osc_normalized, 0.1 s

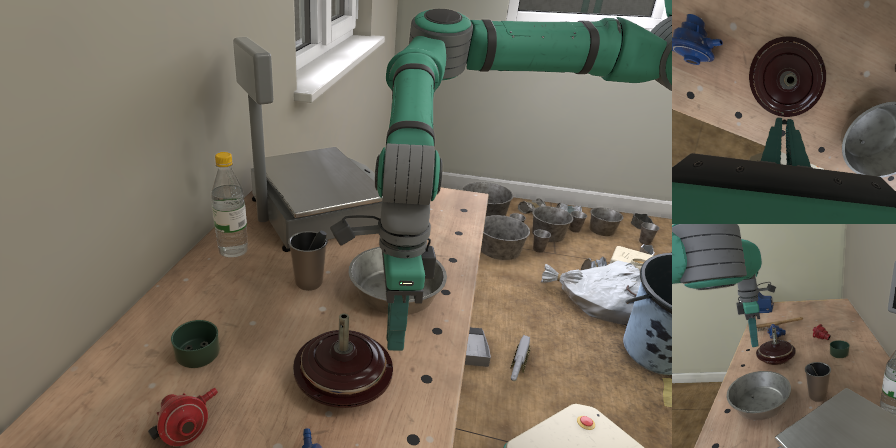R 24 628 89, 0 -1 -100, 86 -52 0, 8. Camera -455 1011 637, 75 -43 -50, -50 -87 1

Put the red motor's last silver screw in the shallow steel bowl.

[0.089, -0.051, 0.032, 0.000, 0.000, 0.000, 0.90]
